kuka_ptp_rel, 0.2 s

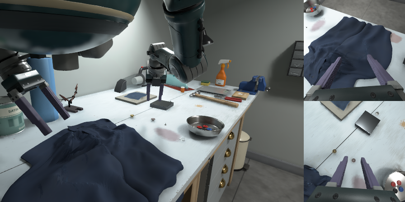R joints 31 24 -20 77 -158 76 21, 474 -262 109, 43 -5 -90, -13 -99 0, 40. L joints -9 25 -22 139 53 -101 125, 153 49 145, -12 -54 -83, -97 23 -1, 80. Torso joints 753. Camera -331 -106 352, 94 -17 -30, -17 -99 4

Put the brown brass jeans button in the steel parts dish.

R: PTP_REL {A1 0.08, A2 0.51, A3 -2.23, A4 -2.53, A5 0.80, A6 -3.21, A7 0.89}
L: PTP_REL {A1 -0.04, A2 0.00, A3 -0.03, A4 -0.09, A5 -0.06, A6 0.09, A7 -0.09}
